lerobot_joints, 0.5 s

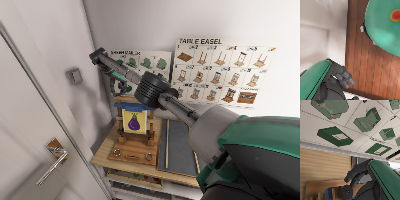R joints 91 6 -59 28 36 -111 87, 629 -215 1160, -14 19 -97, 17 -96 -22, 32, tips 14 23 125, 25 71 126, 6 69 125, -10 42 57, -22 42 52. L joints -12 9 5 33 -2 -25 -4, 4 360 482, -68 16 -72, -73 -9 67, 25, tips 15 -27 124, 21 -67 126, 4 -66 125, -12 -68 122, -27 -70 109. Torso joints 370. Base. Head -36 31. Camera 83 -53 1450, 68 -50 -53, -59 -81 1
{"right_j1.pos": 91.1, "right_j2.pos": 6.5, "right_j3.pos": -58.6, "right_j4.pos": 27.9, "right_j5.pos": 36.3, "right_j6.pos": -110.8, "right_j7.pos": 87.4, "right_grip.pos": 34, "right_thumb_x.pos": 13.8, "right_thumb_y.pos": 22.5, "right_thumb_z.pos": 124.5, "right_index_x.pos": 24.8, "right_index_y.pos": 70.5, "right_index_z.pos": 125.9, "right_middle_x.pos": 6.0, "right_middle_y.pos": 68.8, "right_middle_z.pos": 125.3, "right_ring_x.pos": -10.0, "right_ring_y.pos": 42.0, "right_ring_z.pos": 57.3, "right_little_x.pos": -22.0, "right_little_y.pos": 41.6, "right_little_z.pos": 52.3, "left_j1.pos": -12.2, "left_j2.pos": 9.4, "left_j3.pos": 5.4, "left_j4.pos": 33.0, "left_j5.pos": -1.6, "left_j6.pos": -25.3, "left_j7.pos": -4.1, "left_grip.pos": 26, "left_thumb_x.pos": 15.2, "left_thumb_y.pos": -26.7, "left_thumb_z.pos": 124.3, "left_index_x.pos": 20.9, "left_index_y.pos": -66.8, "left_index_z.pos": 125.7, "left_middle_x.pos": 4.2, "left_middle_y.pos": -66.5, "left_middle_z.pos": 124.9, "left_ring_x.pos": -12.4, "left_ring_y.pos": -67.6, "left_ring_z.pos": 121.7, "left_little_x.pos": -27.4, "left_little_y.pos": -69.6, "left_little_z.pos": 109.0, "t1.pos": 370.4, "forward.pos": 0.0, "left.pos": 0.0, "turn_left.pos": 0.0, "pan.pos": -35.9, "tilt.pos": 31.0}

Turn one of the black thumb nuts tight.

{"right_j1.pos": 83.4, "right_j2.pos": 23.1, "right_j3.pos": -57.0, "right_j4.pos": 57.7, "right_j5.pos": 45.4, "right_j6.pos": -102.3, "right_j7.pos": 65.9, "right_grip.pos": 32, "right_thumb_x.pos": 14.7, "right_thumb_y.pos": 23.5, "right_thumb_z.pos": 124.5, "right_index_x.pos": 23.7, "right_index_y.pos": 70.3, "right_index_z.pos": 125.9, "right_middle_x.pos": 6.0, "right_middle_y.pos": 68.8, "right_middle_z.pos": 125.3, "right_ring_x.pos": -10.0, "right_ring_y.pos": 40.8, "right_ring_z.pos": 64.3, "right_little_x.pos": -22.0, "right_little_y.pos": 40.6, "right_little_z.pos": 56.3, "left_j1.pos": -12.0, "left_j2.pos": 9.4, "left_j3.pos": 5.4, "left_j4.pos": 32.7, "left_j5.pos": -1.5, "left_j6.pos": -25.2, "left_j7.pos": -4.2, "left_grip.pos": 26, "left_thumb_x.pos": 15.4, "left_thumb_y.pos": -26.4, "left_thumb_z.pos": 124.3, "left_index_x.pos": 20.9, "left_index_y.pos": -66.7, "left_index_z.pos": 124.9, "left_middle_x.pos": 4.1, "left_middle_y.pos": -65.8, "left_middle_z.pos": 124.9, "left_ring_x.pos": -12.4, "left_ring_y.pos": -67.5, "left_ring_z.pos": 121.7, "left_little_x.pos": -27.3, "left_little_y.pos": -70.2, "left_little_z.pos": 109.2, "t1.pos": 370.6, "forward.pos": -0.1, "left.pos": 0.0, "turn_left.pos": 0.0, "pan.pos": -35.8, "tilt.pos": 31.1}
